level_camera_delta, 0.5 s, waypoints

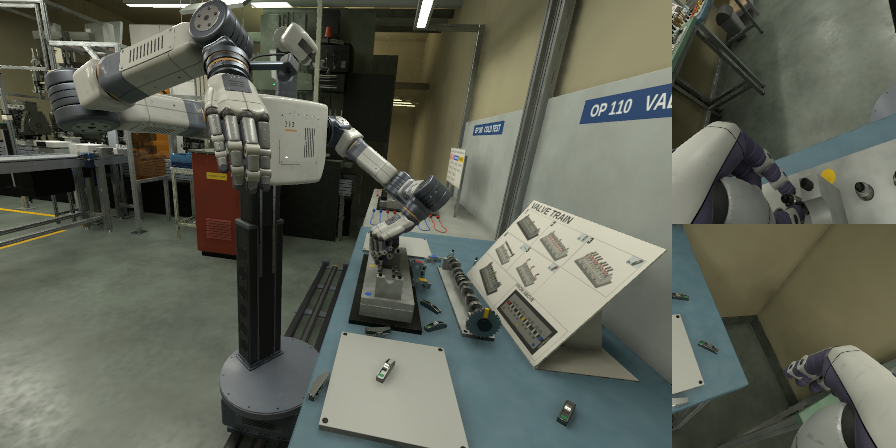R -119 63 439, 0 100 0, 47 0 -89, 96, tips 15 -12 123, 21 106 124, 4 106 125, -13 107 122, -28 104 102. L 144 317 769, -1 100 2, 100 1 9, 1, tips 15 -35 124, 16 -56 125, 7 -45 63, -10 -42 56, -22 -41 51. Base. Camera 1270, 2 28 96, 100 -7 0

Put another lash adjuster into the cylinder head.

R500500500500500500500 L500512500500500500499t501490496i502510496m500500500r500500500l500500500 B500500500
